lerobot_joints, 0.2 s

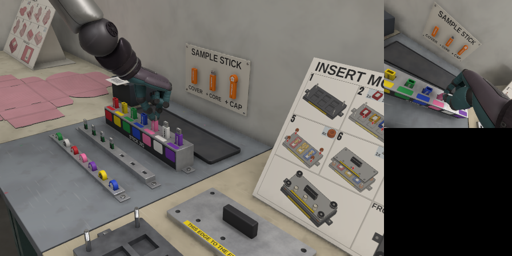R joints -11 47 -20 106 -36 -14 49, 603 -34 95, 5 0 -100, 99 -14 5, 0, tips 15 41 123, 16 54 125, 7 45 63, -10 43 56, -22 42 51. Torso joints 737. Base. Camera 145 -735 447, 58 70 -42, 78 -63 1
{"j1.pos": -11.2, "j2.pos": 46.7, "j3.pos": -19.9, "j4.pos": 105.9, "j5.pos": -36.1, "j6.pos": -13.7, "j7.pos": 48.9, "grip.pos": 0, "thumb_x.pos": 14.6, "thumb_y.pos": 41.1, "thumb_z.pos": 123.2, "index_x.pos": 16.3, "index_y.pos": 53.9, "index_z.pos": 125.5, "middle_x.pos": 6.5, "middle_y.pos": 44.9, "middle_z.pos": 63.4, "ring_x.pos": -9.8, "ring_y.pos": 43.3, "ring_z.pos": 55.8, "little_x.pos": -22.2, "little_y.pos": 41.7, "little_z.pos": 51.0, "t1.pos": 736.9, "forward.pos": 0.0, "left.pos": 0.0, "turn_left.pos": 0.0}

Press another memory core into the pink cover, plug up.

{"j1.pos": -10.1, "j2.pos": 45.0, "j3.pos": -18.8, "j4.pos": 106.2, "j5.pos": -37.4, "j6.pos": -12.4, "j7.pos": 49.0, "grip.pos": 0, "thumb_x.pos": 19.2, "thumb_y.pos": 68.8, "thumb_z.pos": 109.7, "index_x.pos": 22.4, "index_y.pos": 25.1, "index_z.pos": 110.4, "middle_x.pos": 6.5, "middle_y.pos": 44.9, "middle_z.pos": 63.2, "ring_x.pos": -9.9, "ring_y.pos": 43.5, "ring_z.pos": 55.6, "little_x.pos": -21.6, "little_y.pos": 41.9, "little_z.pos": 51.6, "t1.pos": 736.7, "forward.pos": 0.0, "left.pos": -0.1, "turn_left.pos": 0.0}
